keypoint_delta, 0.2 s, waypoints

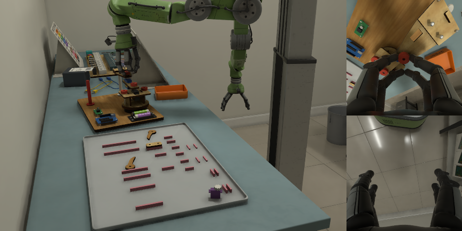R 339 716 1962, 0 100 0, -100 0 -6, 126, tips 18 -74 147, 18 74 147, -18 74 147, -18 -74 147. L -185 341 1401, 9 99 -4, 41 0 91, 19, tips 18 16 147, 18 -19 147, -18 -6 143, -18 8 144. Base. Camera 1314, -1 36 93, 100 3 0

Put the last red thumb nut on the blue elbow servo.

R499500500501500500501501499t500500500i500500500m500500500r500500500 L501502499494500483502500513t500494498i500507498m500496501r500504501 B500500500
